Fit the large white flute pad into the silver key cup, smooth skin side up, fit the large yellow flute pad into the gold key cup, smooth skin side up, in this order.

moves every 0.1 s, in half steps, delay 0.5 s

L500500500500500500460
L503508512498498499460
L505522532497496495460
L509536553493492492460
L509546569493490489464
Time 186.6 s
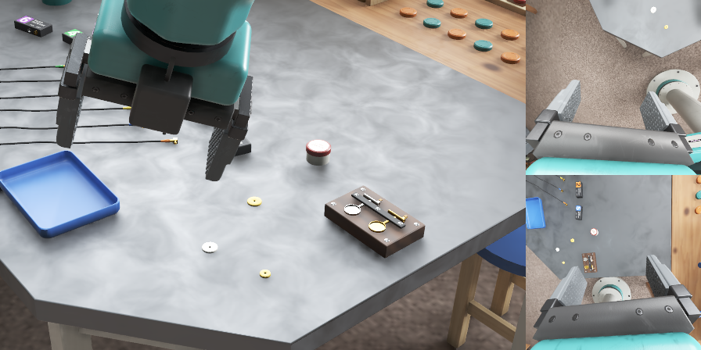C535 R563578482465588531573505569094 L480582380472592528596528505094

L513554574492490488500
L513558577492488488500
L513558574493488489500
L511560573493490489500
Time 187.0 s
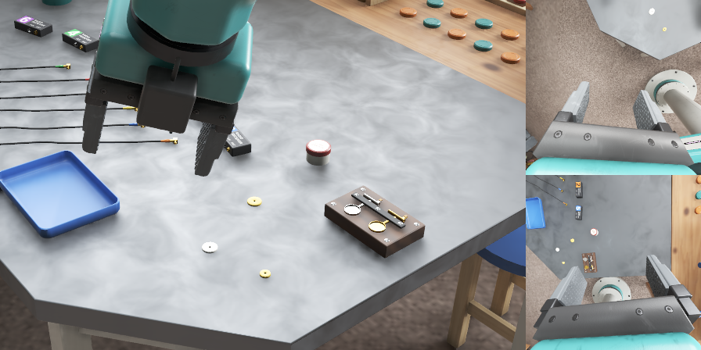C535 R563578482465588531573505569094 L481587387475594524597524507061

L511562570490490490500
L511564570492488488500
L512568568492488488500
L510568564493490489500
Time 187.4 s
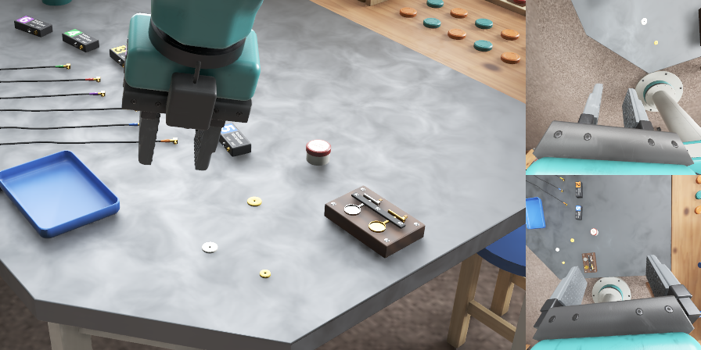C535 R563578482465588531573505569094 L484600403482597517598516514034

L510572561492490488500
L509574556492488488500
L508572547493488489500
L506566538495492491500
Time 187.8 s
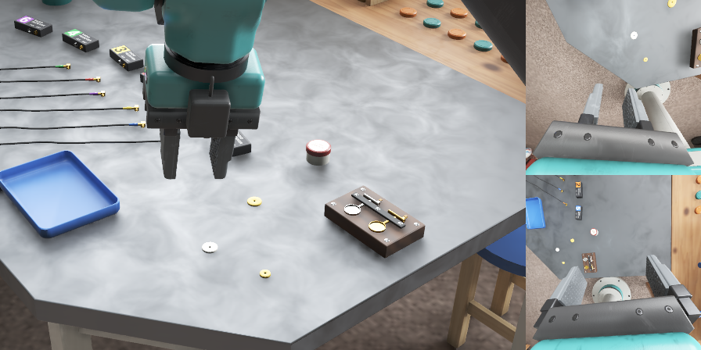C535 R563578482465588531573505569094 L486614419489599508597509522034

L503552528497496495500
L504538518
L503524510
L500510503
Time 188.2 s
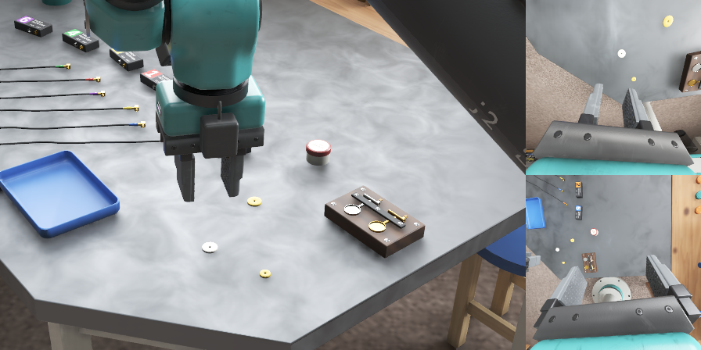C535 R563578482465588531573505569094 L489630431498600501595502530034

hold
L500500500
hold
L500510500
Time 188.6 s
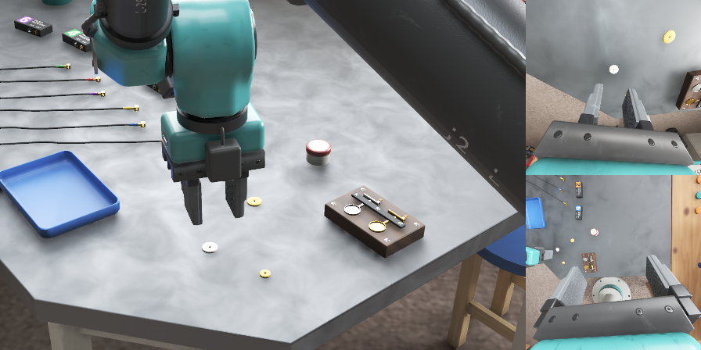C535 R563578482465588531573505569094 L489638435500600499595500532034

L498528499
L496542499
L497548500
L500542500
L500532500
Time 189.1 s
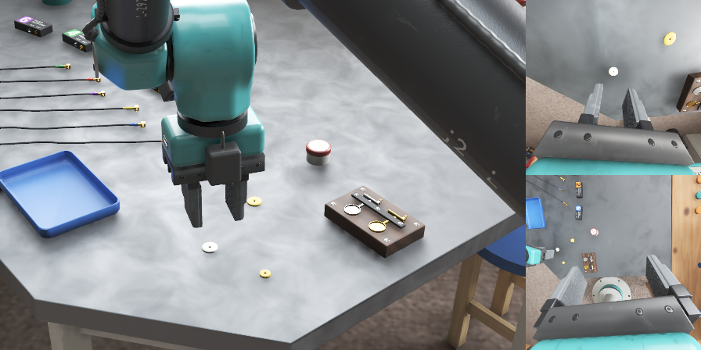C535 R563578482465588531572505569094 L489639436500600500595500531034

L500518500
L500508500
hold
hold
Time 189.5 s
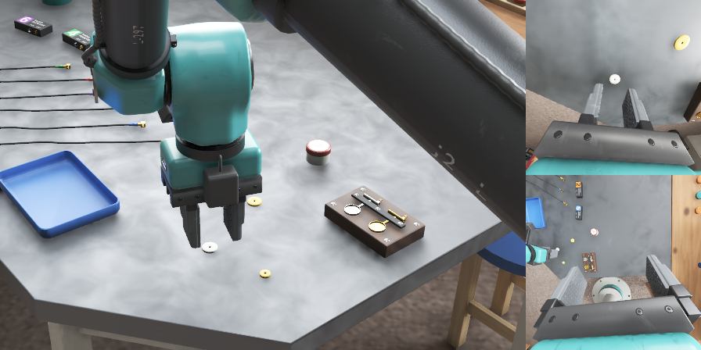C535 R563578482465588531572505569094 L489648436500600499595500531034

L500500500500500500489
L498504499
L500508497
L500508497
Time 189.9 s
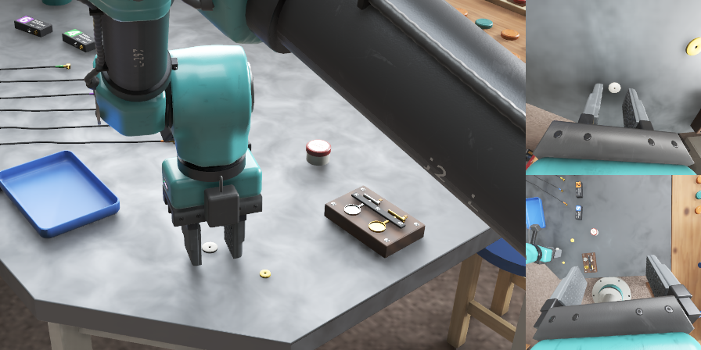C535 R563578482465588531572505569094 L489652436500600500595500531034

L500506500
L500506500
hold
hold
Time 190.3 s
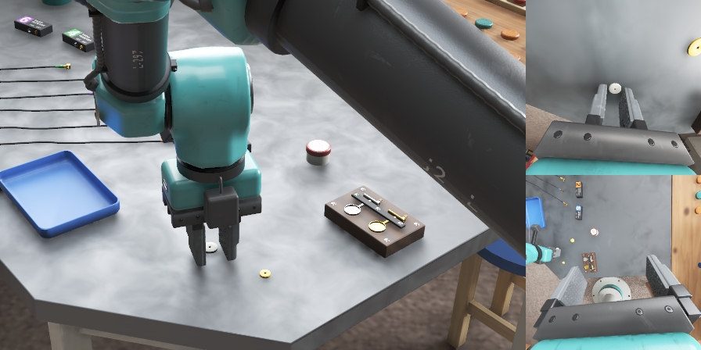C535 R563578482465588531572505569094 L489652435500600500595500531023

L500504500
L500502500500500500497
hold
L500502500500500500497
hold
L500502500500500500497
hold
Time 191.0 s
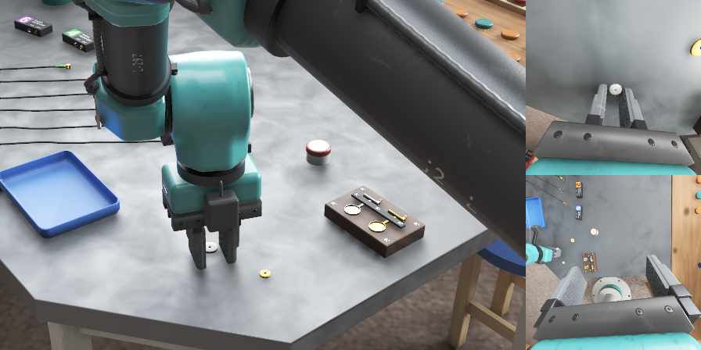C535 R563578482465588531572505569094 L489653435500600500595500532023

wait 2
L502494501498504499500
L504486501498510499500
L509478502500516500500
L518472504500522500500
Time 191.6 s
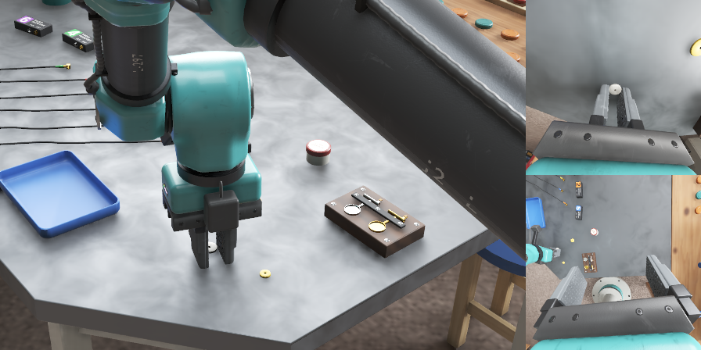C535 R563578482465588531572505569094 L489653435500600500595500532017

L529468508500528500500
L541470509500532500500
L550474511500534500500
L557480512500534500500
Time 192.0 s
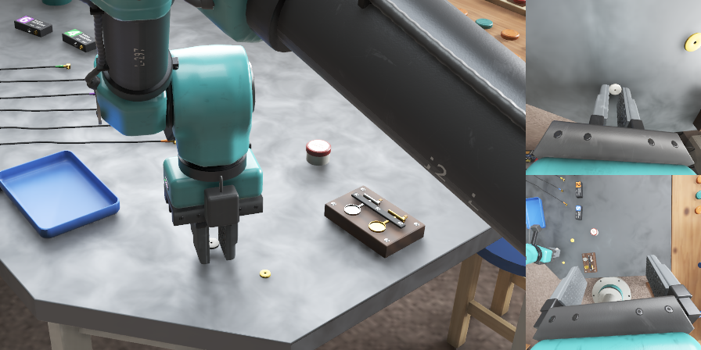C535 R563578482465588531572505569094 L490650435500600500597500525017

L563488511500534500500
L564494512501534498500
L566498514500534497500
L561502513500532500500
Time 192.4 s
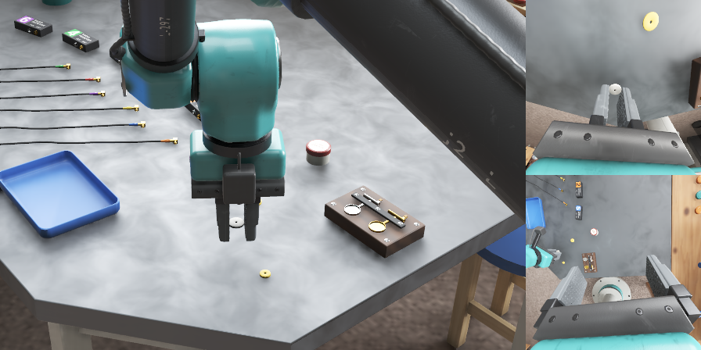C535 R563578482465588531572505569094 L498644437500600500600500502017

L552504508500528500500
L541506507500522500500
L531506506500514500500
L523506506500506500500
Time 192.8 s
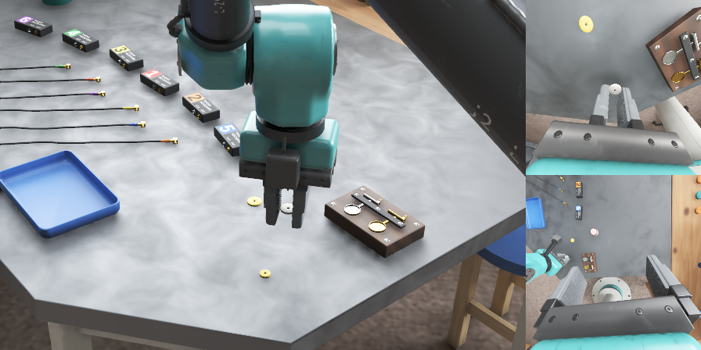C535 R563578482465588531572505569094 L512642440500600500597500476017

L518506504
L510504503
L504502501
hold
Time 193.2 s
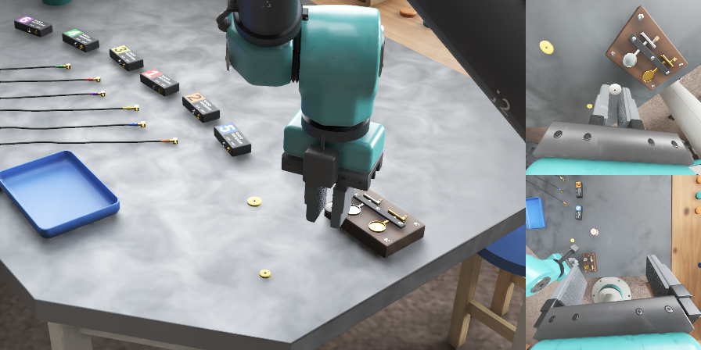C535 R563578482465588531573505569094 L521643442500600500592500460017

hold
hold
L503500510
L508502519
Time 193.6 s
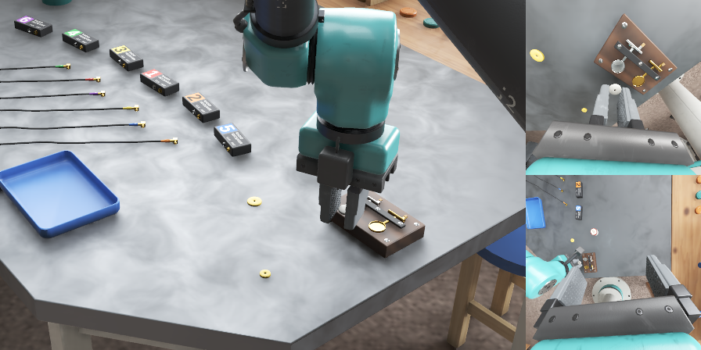C535 R563578482465588531572505569094 L524644443500600500591500459017

L510506523
L509508525
L506510518
L505512509
L501508506
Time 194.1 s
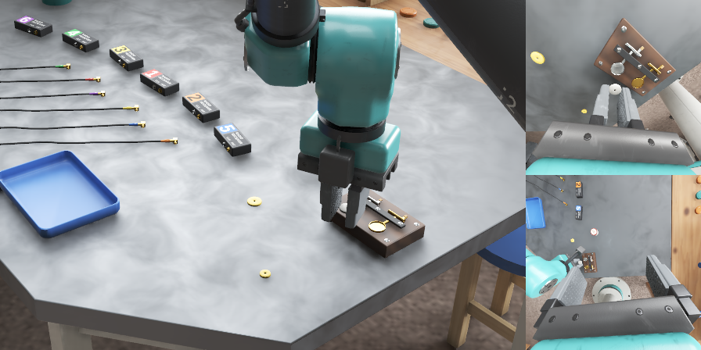C535 R563578482465588531572505569094 L525644444500600500591500459017

L500506503
hold
hold
hold
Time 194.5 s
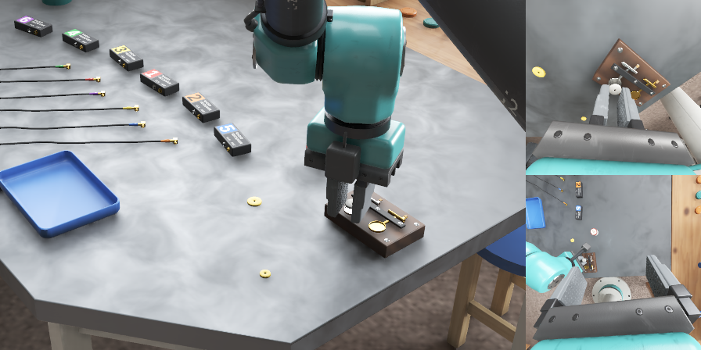C535 R563578482465588531572505569094 L527646448500600500591500459017

hold
L500504500
hold
L500504500
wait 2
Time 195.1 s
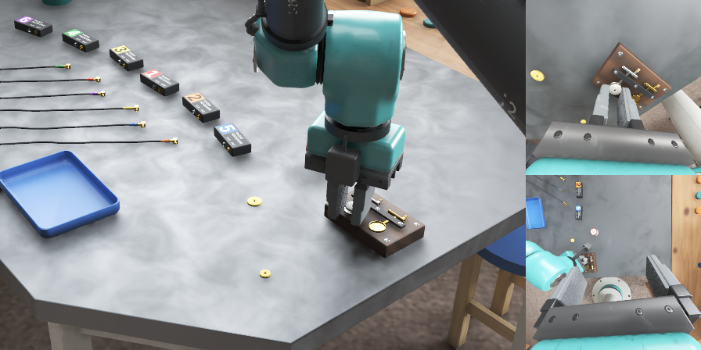C535 R563578482465588531572505569094 L527647449500600500591500459017

L500502500500502500505
hold
hold
hold
hold
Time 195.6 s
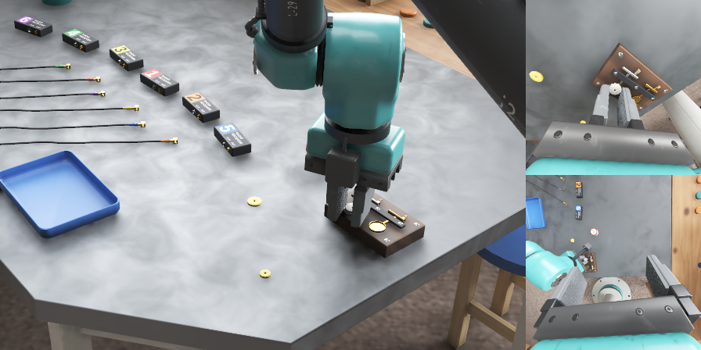C535 R563578482465588531572505569094 L527648449500600500591500459017

L500492500
L500486500
L500488500
hold
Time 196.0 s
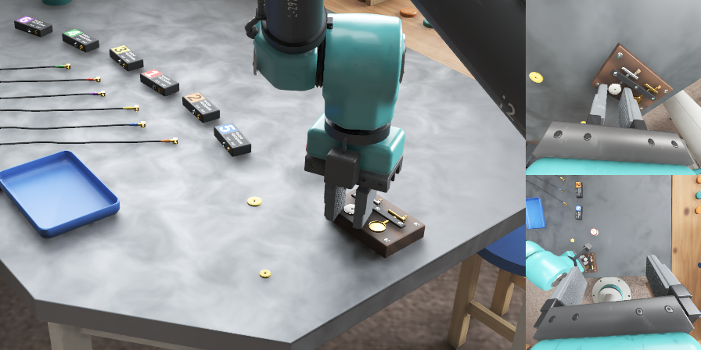C535 R563578482465588531572505569094 L527648449500600500591500458022

hold
L502500501500500500478
hold
hold
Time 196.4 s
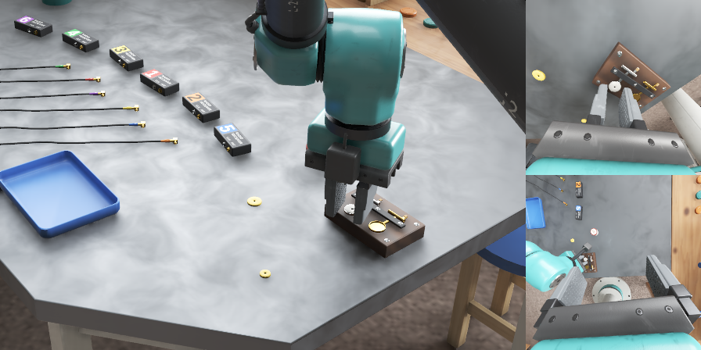C535 R563578482465588531572505569094 L527646449500600500591500458022

hold
hold
L498504499
L498508499
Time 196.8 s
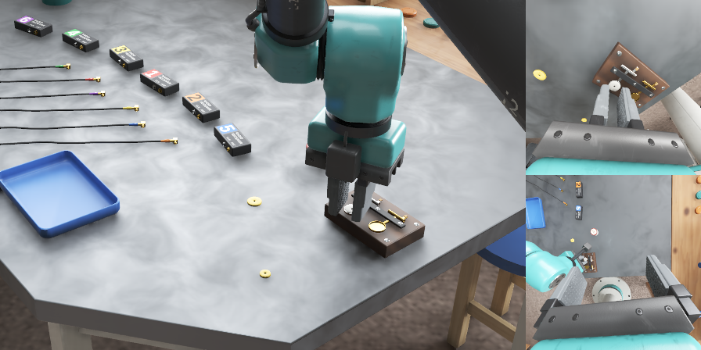C535 R563578482465588531572505569094 L527646449500600500591500458012

L498508499
L497506500
L499506502
L500506500
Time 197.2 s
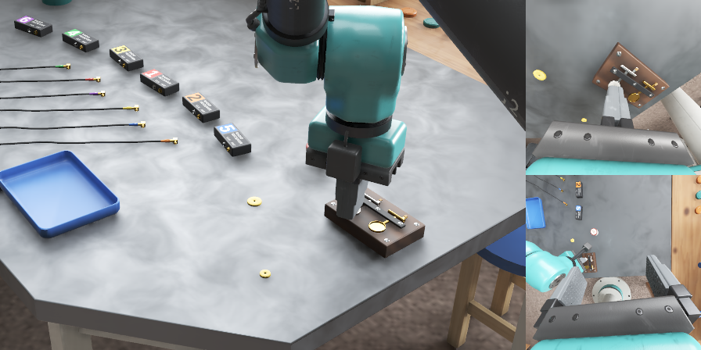C535 R563578482465588531572505569094 L527646449500600500591500458000

hold
hold
L497496500500494500500
L492486501500488500500
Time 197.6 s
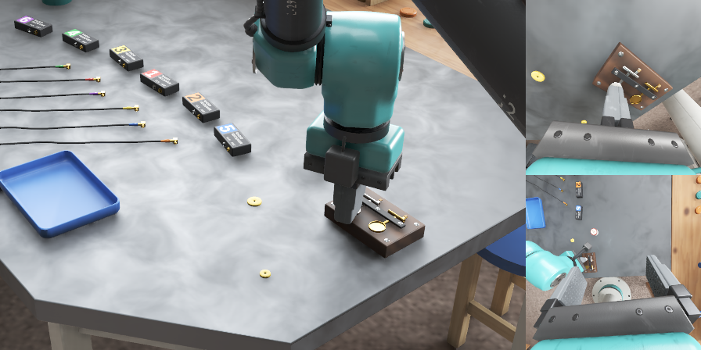C535 R563578482465588531572505569094 L526648449500600500591500458000

L476476504500480500500
L458472508500474500534
L434478512500468500500
L416488515500466500500
L419498512498468499500
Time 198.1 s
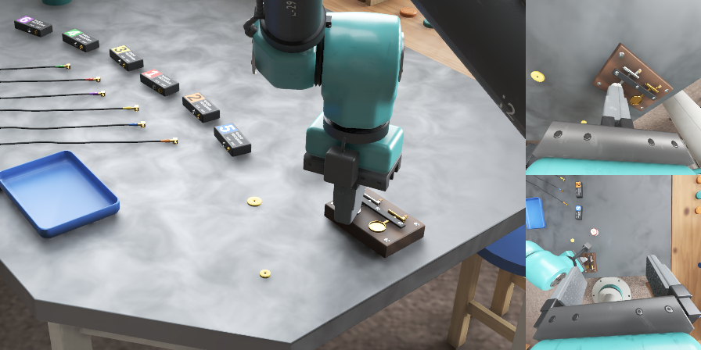C535 R563578482465588531572505569094 L526647449500600500592500461000

L431504509500472500500
L450508509500482500500
L464508507499492502500
L482506504
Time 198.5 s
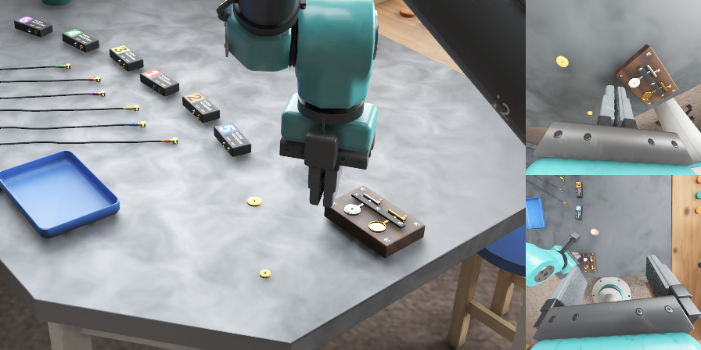C535 R563578482465588531572505569094 L517642451500600500598500478008

hold
hold
L500500500
L499502502
